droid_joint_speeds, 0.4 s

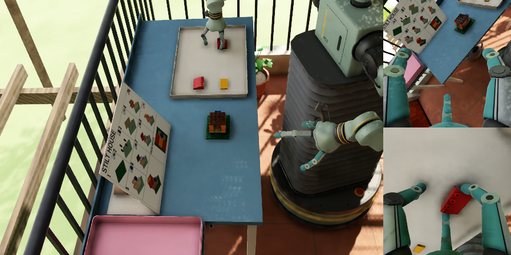R joints 69 77 -88 94 -121 86 8, 406 -513 24, 0 0 -100, -96 27 0, 75, tips 0 -54 147, 37 18 148, -37 18 148. L joints -10 67 42 128 -108 94 -132, 386 366 279, 57 -51 -64, -68 -73 -2, 142, tips 0 82 147, 71 -41 147, -71 -41 147. Torso joints 303. Base. Camera 805 1111 1332, -9 -65 -76, -97 23 -9

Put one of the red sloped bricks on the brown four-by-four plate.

[0.26, 0.09, 0.08, 0.14, -0.09, 0.42, -0.14, 0.58, 0.000, 0.000, 0.000, 0.000, 0.000, 0.000, 0.000, 0.000, 0.000, 0.00, 0.00, 0.01, 0.00, 0.00, 0.00, 0.00, 0.00, 0.000, 0.000, 0.000, 0.000, 0.000, 0.000, 0.000, 0.000, 0.000, 0.000, 0.000, 0.000, 0.000]
